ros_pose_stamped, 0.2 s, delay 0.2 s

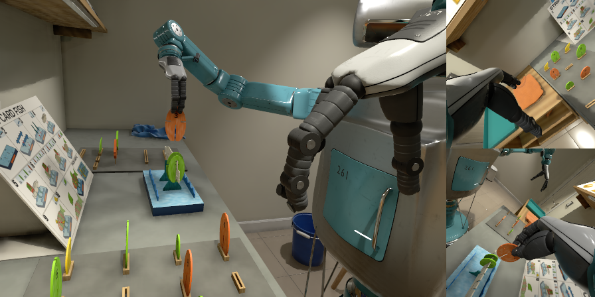R 515 -301 282, 0 6 -100, 1 100 6, 0, tips 16 40 125, 24 55 125, 6 53 126. L 450 288 317, 0 0 -100, -100 0 0, 96, tips 15 12 123, 21 -106 124, 4 -106 125. Base. Camera 623 459 399, -30 -91 -28, -95 29 9
right_pose: {position: {x: 0.5147, y: -0.3012, z: 0.2821}, orientation: {x: -0.006, y: -0.999, z: -0.031, w: 0.002}}
right_gripper: {position: 0.0000}
right_thumb: {thumb_x: 0.0158, thumb_y: 0.0398, thumb_z: 0.1253}
right_index: {index_x: 0.0242, index_y: 0.0555, index_z: 0.1252}
right_middle: {middle_x: 0.0061, middle_y: 0.0533, middle_z: 0.1256}
left_pose: {position: {x: 0.4502, y: 0.2883, z: 0.3172}, orientation: {x: 0.708, y: -0.706, z: 0.001, w: 0.001}}
left_gripper: {position: 0.0960}
left_thumb: {thumb_x: 0.0151, thumb_y: 0.0120, thumb_z: 0.1231}
left_index: {index_x: 0.0212, index_y: -0.1057, index_z: 0.1242}
left_middle: {middle_x: 0.0041, middle_y: -0.1062, middle_z: 0.1253}
base: {forward: 0.0000, left: 0.0000, turn_left: 0.000}

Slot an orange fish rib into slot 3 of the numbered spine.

right_pose: {position: {x: 0.5102, y: -0.3162, z: 0.2423}, orientation: {x: 0.027, y: -0.999, z: -0.027, w: 0.001}}
right_thumb: {thumb_x: 0.0164, thumb_y: 0.0449, thumb_z: 0.1240}
right_index: {index_x: 0.0238, index_y: 0.0536, index_z: 0.1245}
right_middle: {middle_x: 0.0065, middle_y: 0.0503, middle_z: 0.1239}
left_pose: {position: {x: 0.4503, y: 0.2885, z: 0.3172}, orientation: {x: 0.708, y: -0.706, z: 0.001, w: 0.001}}
base: {forward: -0.0002, left: -0.0001, turn_left: 0.000}
